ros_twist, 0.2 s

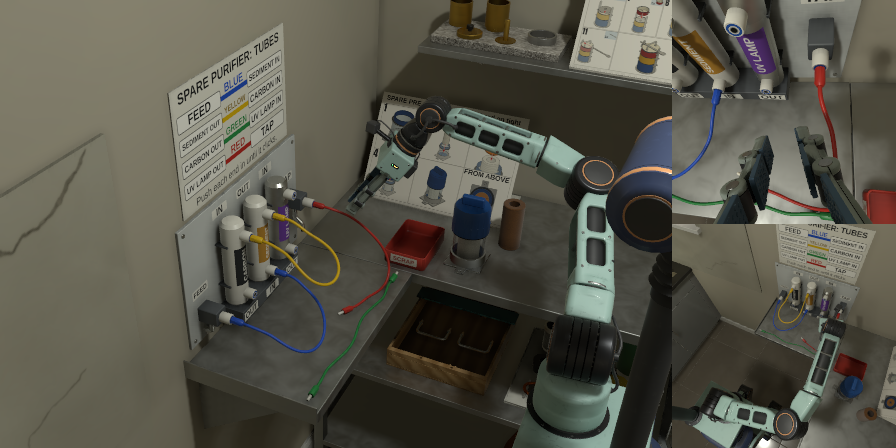R 592 -287 239, 55 16 -82, 29 -96 1, 27. Base. Camera -30 1148 1189, 36 -76 -54, -90 -43 0

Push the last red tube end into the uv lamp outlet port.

twist: {linear: {x: -0.132, y: 0.084, z: -0.154}, angular: {x: -0.01, y: 0.02, z: 0.61}}
gripper: {position: 0.027}
cmd_vel: {linear: {x: 0.000, y: 0.000}, angular: {z: 0.00}}
